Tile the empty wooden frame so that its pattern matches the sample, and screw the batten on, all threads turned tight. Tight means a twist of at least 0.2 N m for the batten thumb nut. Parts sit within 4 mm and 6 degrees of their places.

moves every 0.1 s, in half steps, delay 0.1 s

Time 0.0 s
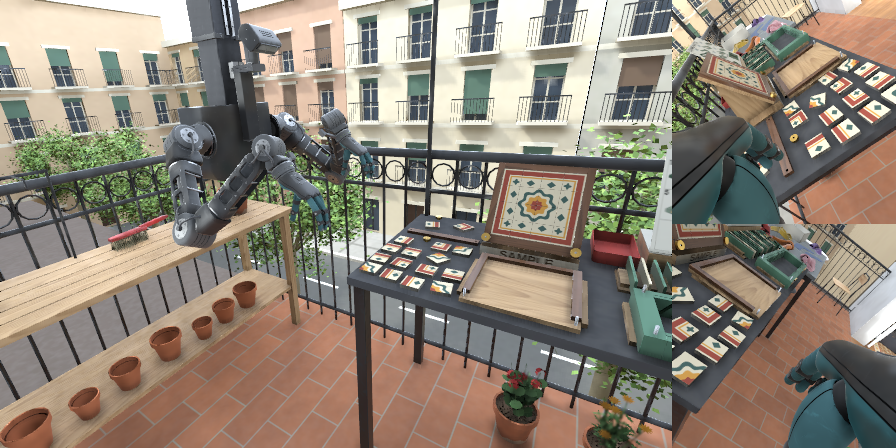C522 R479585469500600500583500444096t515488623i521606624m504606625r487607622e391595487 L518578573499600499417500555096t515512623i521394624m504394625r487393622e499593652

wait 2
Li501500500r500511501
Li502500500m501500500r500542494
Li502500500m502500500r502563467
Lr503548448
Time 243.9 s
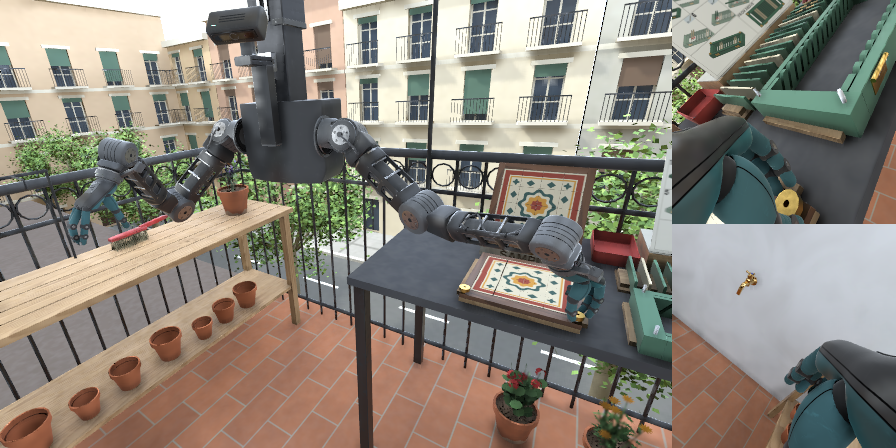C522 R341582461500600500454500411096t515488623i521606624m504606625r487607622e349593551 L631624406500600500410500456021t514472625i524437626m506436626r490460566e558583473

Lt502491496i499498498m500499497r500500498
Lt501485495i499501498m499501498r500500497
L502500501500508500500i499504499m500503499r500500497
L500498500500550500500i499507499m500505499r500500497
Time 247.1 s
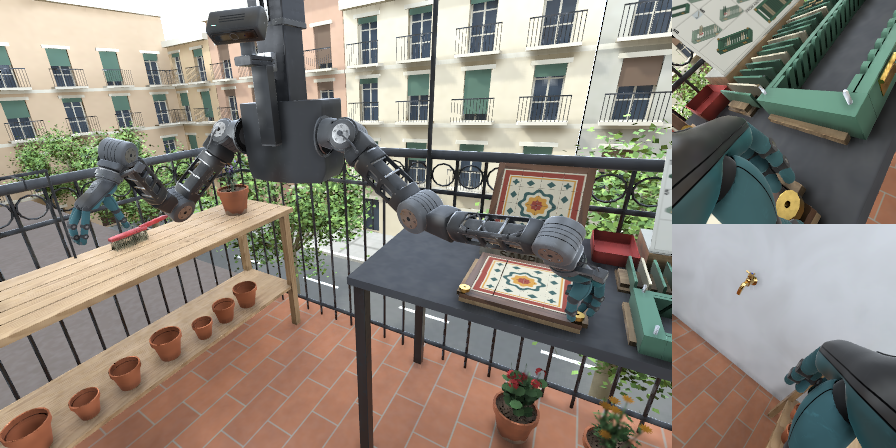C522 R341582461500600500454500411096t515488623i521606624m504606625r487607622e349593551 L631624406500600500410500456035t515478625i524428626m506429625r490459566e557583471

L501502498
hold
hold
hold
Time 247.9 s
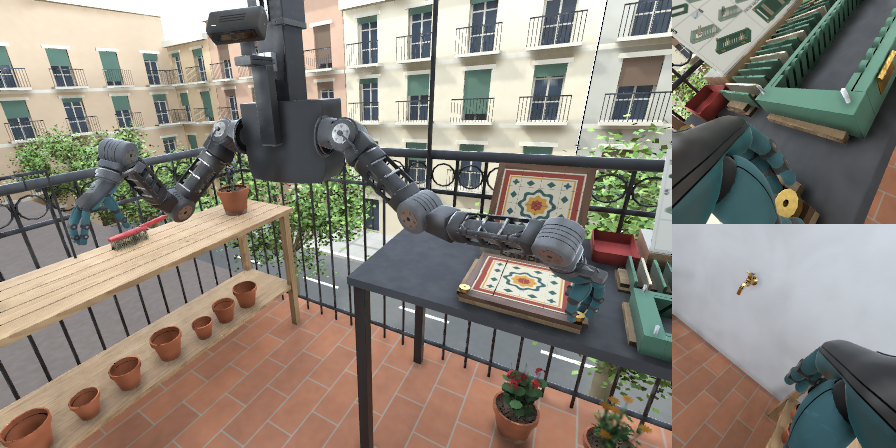C522 R341582461500600500454500411096t515488623i521606624m504606625r487607622e349593551 L630625406500600500408500461021t515471625i524436626m506435626r490459566e556587475

L495504504499616502500t501495497i499502498m500503497r500500499
L495502504500622500500t501489496i499505498m500505497r500500497
L498500504500622500500t500487497i499508498m500507498
L498500504500622500500t499489497r500500497
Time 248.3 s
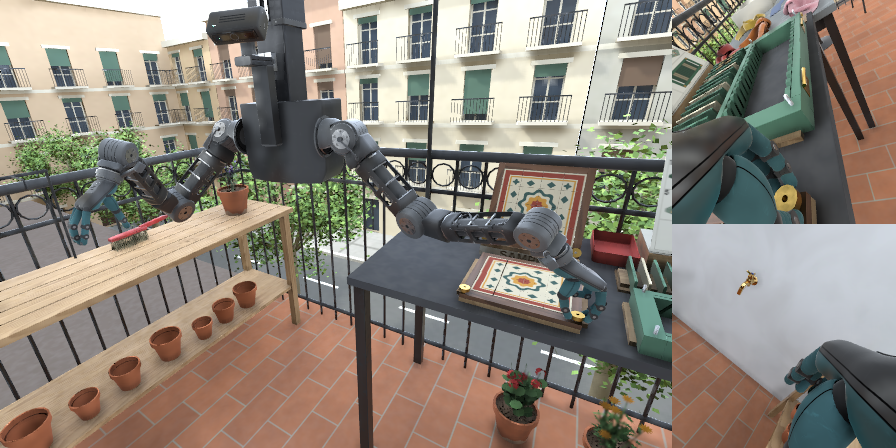C522 R341582461500600500454500411096t515488623i521606624m504606625r487607622e349594551 L629625407500600501408500539019t516469623i524435626m506434625r490459564e561595494

L500500504499618502500m500508497r500500497
L500500504499612502500
L501500503501608503500r500499497
L500500500501608503500
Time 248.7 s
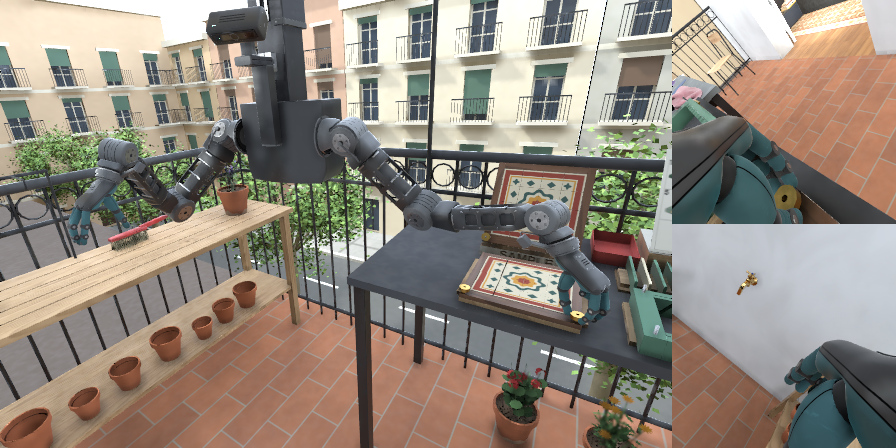C522 R341582461500600500454500411096t515488623i521606624m504606625r487607622e349594551 L630625407501600501465500594018t515468624i524436626m506434626r490459560e569589499

L501498498499584502500t500494498i499505498m500505498r500500499
L500498500499508502500t500498500i500501500m500501500r500501501
L496500503499434502500t500501500i500498500m500498500r500501502
L496500503500396500500t500502500i500495500m500496500
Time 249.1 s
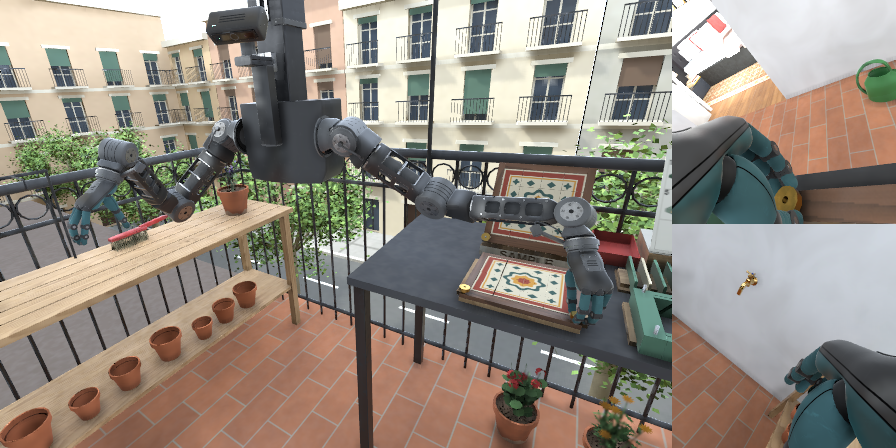C522 R341582461500600500454500411096t515488623i521606624m504606625r487607622e349594551 L630625407500600501496499600020t515470624i524436626m507434626r490459559e571586498

L497500501500390500500t500506500i500492500m500494500
L499500497498388499500t500506500i499493500m500496499r500500503
L500500496498384499500m500498499r500500504
L500500496500380500500t500502500i499500500m500501500r500500504
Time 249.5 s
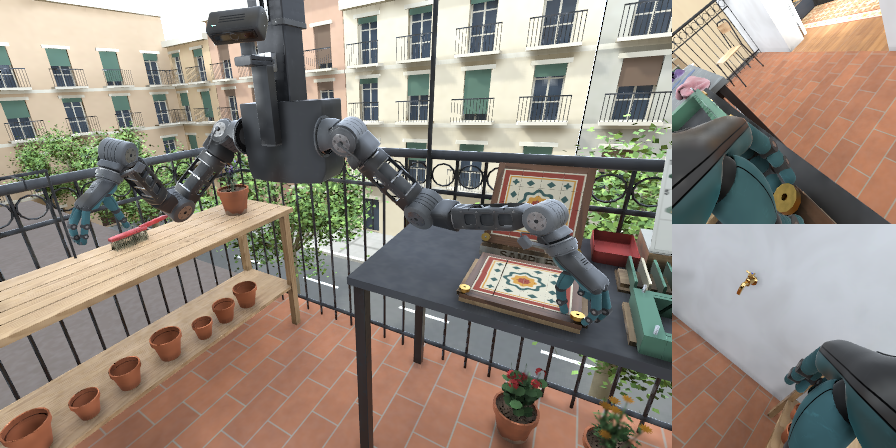C522 R341582461500600500454500411096t515488623i521606624m504606625r487607622e349594550 L630625408499600500427499568033t515476624i524428626m507427625r490460562e564594498

L500500496500378500500t500502500i500501500r500500503
L502500496501376498500
L504500497501374498500i500501500
L504498500503400499500t500489501i500512500m500512500
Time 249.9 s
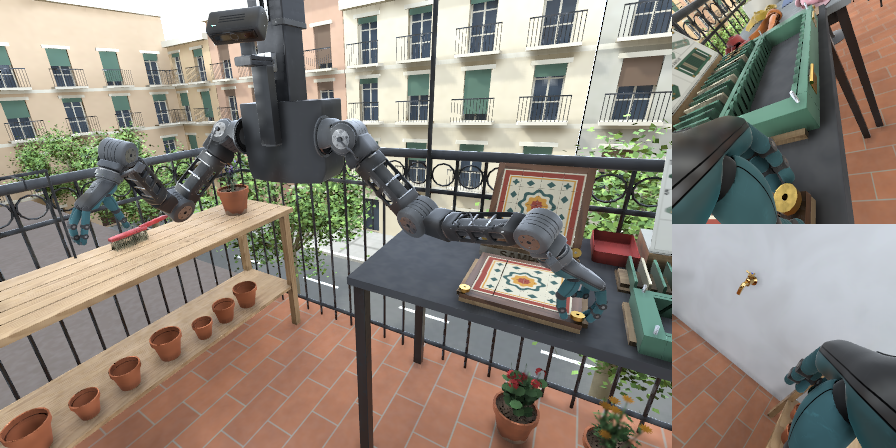C522 R341582461500600500454500411096t515488623i521606624m504606625r487607622e349594551 L629626407499600499401499489034t515478624i524428626m507428625r490460566e558589479

L502496501503448499500i500512500
Lt500488500m500511500
Lt501497499i500503499m500503498
Lt501491497i499504498m499504497r500500499
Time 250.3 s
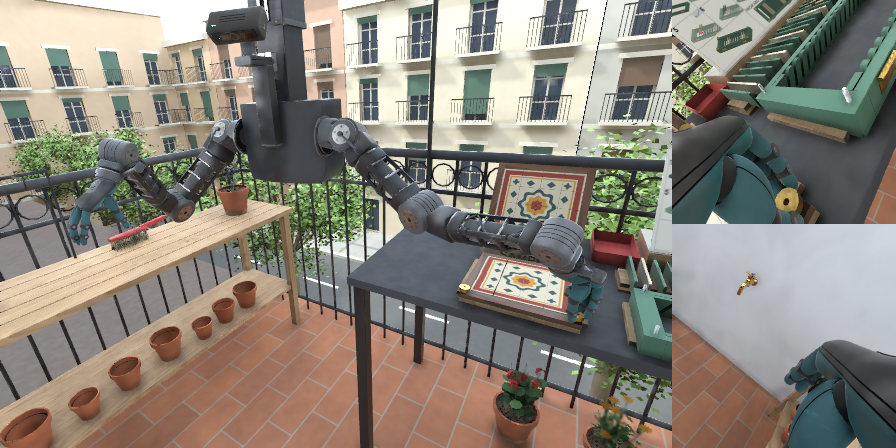C522 R341582461500600500454500411096t515488623i521606624m504606625r487607622e349594551 L630625407500600500410500456020t515472626i524437626m507437627r490460566e557584473

Lt501486495i498507497m499507496r500500497
L498502499500526500500
L497502501501574503500t500489497m500506498r500500497
L495502502499610502500t500491497i499507498r500500497
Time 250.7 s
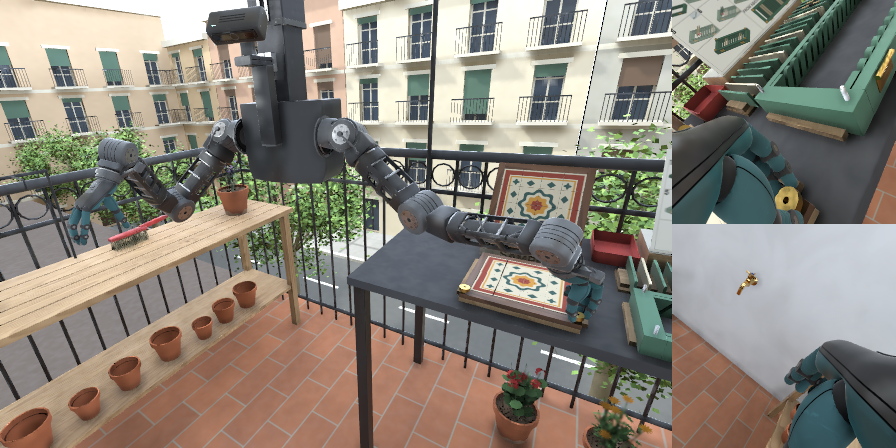C522 R341582461500600500454500411096t515488623i521606624m504606625r487607622e349594551 L630625406500600500405500468019t515470624i524436625m506436626r490460563e558588478

L495502504500622500500t500490497
L496502503500624500500t500489497i499509498m500507497r500499497e528522595
L496502503500622500500t499488497m500508497
L498500504499618502500t499487496i498510497r500499497
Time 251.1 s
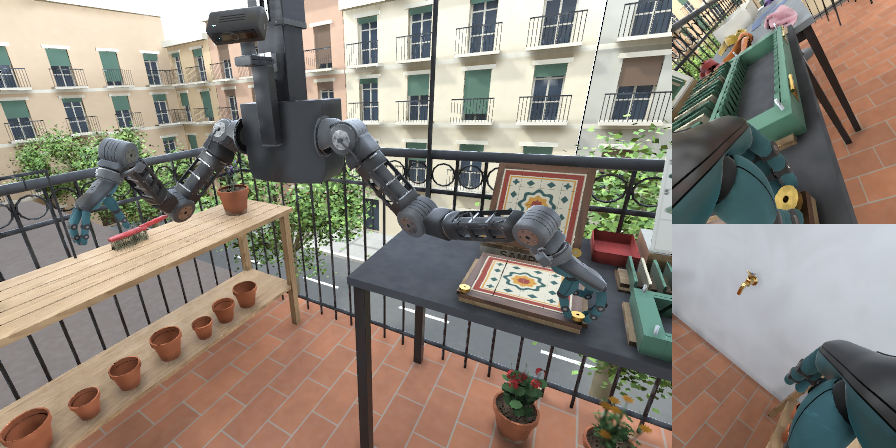C522 R341582461500600500454500411096t515488623i521606624m504606625r487607622e349593551 L630625407500600501414500551018t516469624i524436626m506436626r490459559e563594497

L498500504501614503500
L498502504501610503500r500499498
L499500502499610502500t500488496m500509496
L500500500498604504500t500490497i499508498m500508497r500499499
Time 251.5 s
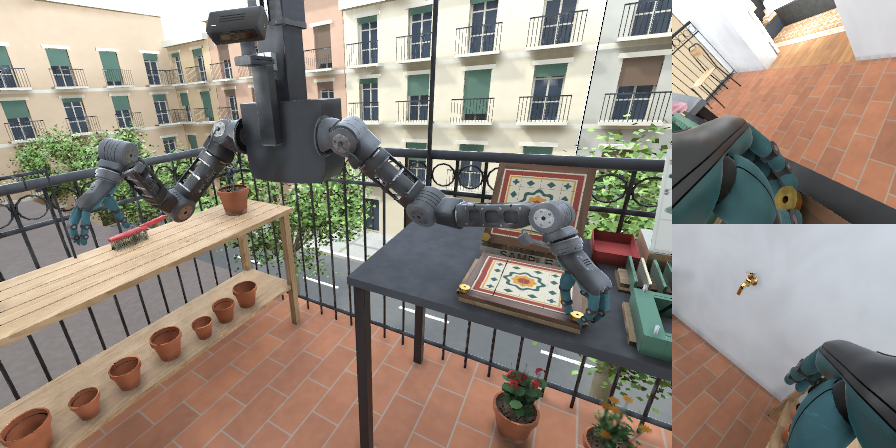C522 R341582461500600500454500411096t515488623i521606624m504606625r487607622e349593551 L630625407501600501476499597018t515469624i524436626m506435626r490458557e572586499

L499500502498540504500t500496499i499503499m500503499e505480469
L498500504501458503500t501500500i500499500m500499500r500501501e469542506
L495502504502406501500t500502500i500497500m500496500
L496502503500392500500t501504500i500495500m500495500
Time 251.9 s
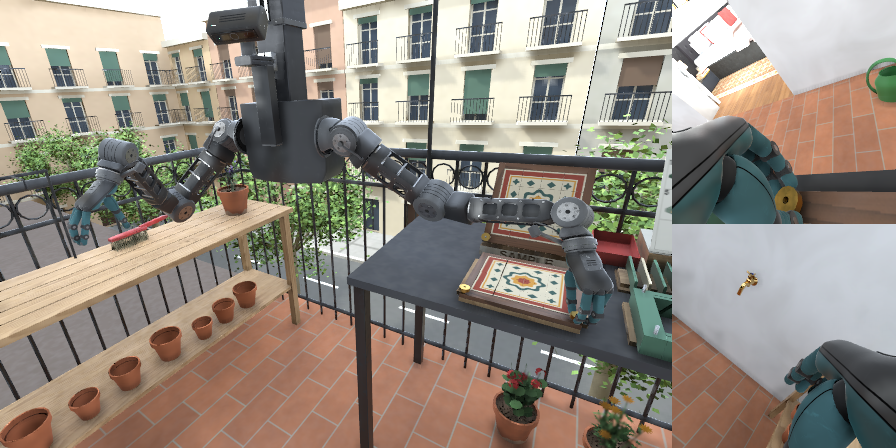C522 R341582461500600500454500411096t515488623i521606624m504606625r487607622e349594551 L630625407499600500486499599022t514470624i524434626m506433626r490458557e569589498

L500500500500388500500t500507500i499493500m500495500r500501503
L500500496500386500500m500496499r500501505
L498500495501382498500i499498500m500498499r500501506
L498500495501378498500i500501499m500500499r500501505
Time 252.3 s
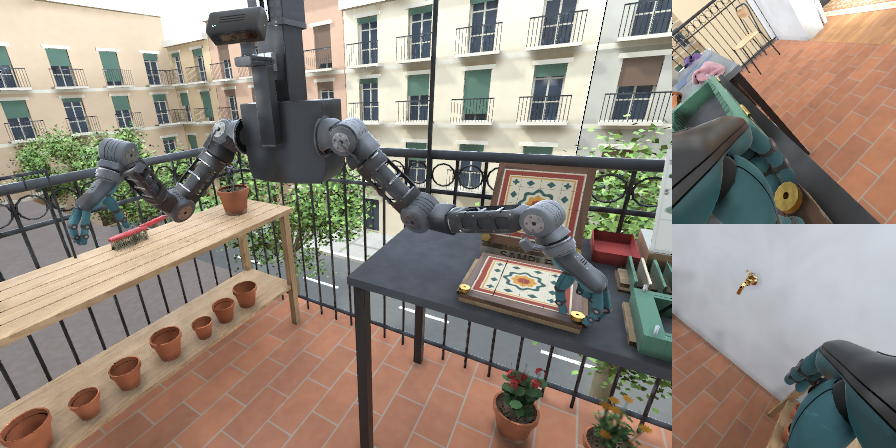C522 R341582461500600500454500411096t515488623i521606624m504606625r487607622e349594550 L630626407499600500419499559035t515477624i524427626m506427626r490459561e561595494

L500498496501376498500m500501500r500500504
L505498496501376498500i500501500m500501500
L506498497501386498500t500494500i500505500m500505500
L504498500503428499500t500489500i500511500m500512500
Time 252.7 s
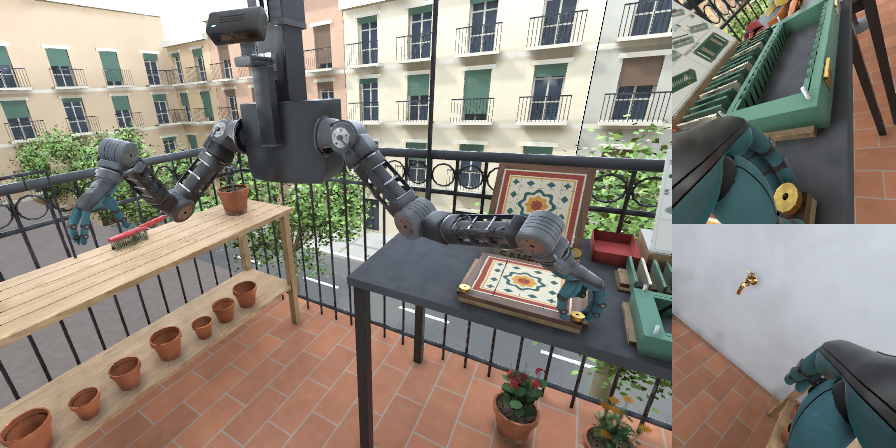C522 R341582461500600500454500411096t515488623i521606624m504606625r487607622e349594550 L630626406499600499403499477034t515477624i524429625m506428625r490460566e556587475

L503498504503472499500t500489500i500512500m500512500
Lt500499500i500501500m500501500
Lt501494498i499499499m500500498r500500499
L499502502502500501500t501487495i499501498m500502497r500500497
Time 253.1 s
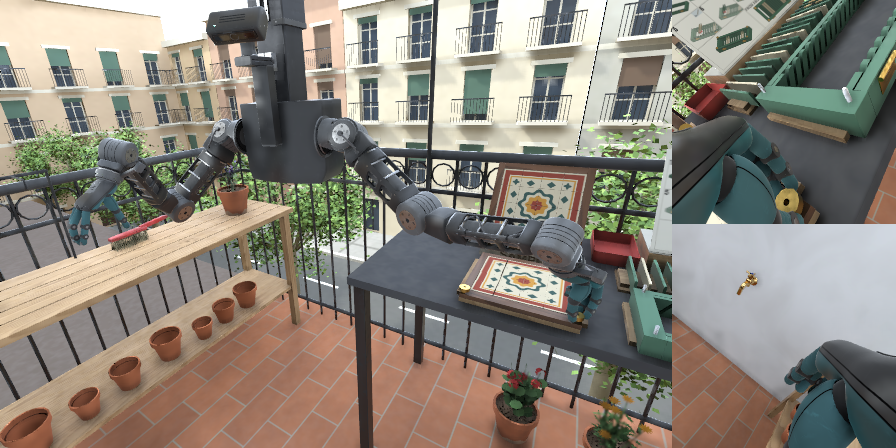C522 R341582461500600500454500411096t515488623i521606624m504606625r487607622e349594550 L630625407500600500410500456021t515472625i524437625m506435626r490460566e556584471

L499502502502508501500t500486496i499504499m500505498
L499502502500550500500r500500497
L497502501500594500500i499506499m500506498r500500497
L497502505500620500500t500490497
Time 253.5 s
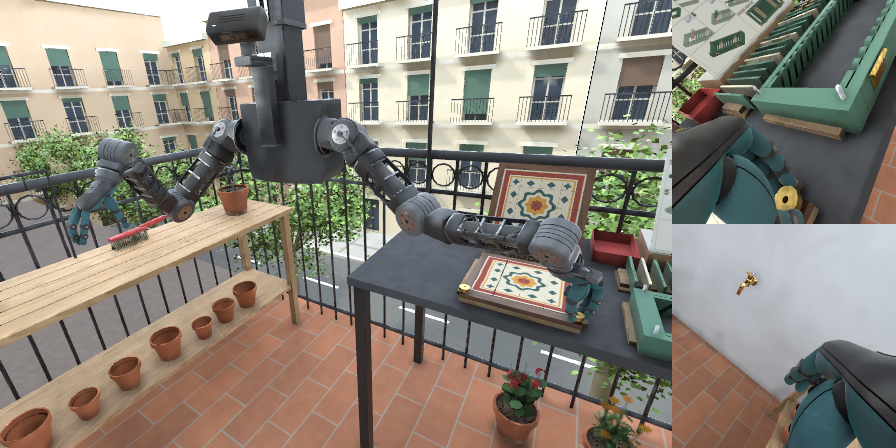C522 R341582461500600500454500411096t515488623i521606624m504606625r487607622e349594550 L630625406500600500403500477019t516469624i523436625m506435625r490459562e556591480

L498500504502626501500t499489497m500507498r500499497
L500500504500624500500i499507498e531514585
L500500504499620502500r500499497
L500500504499616502500
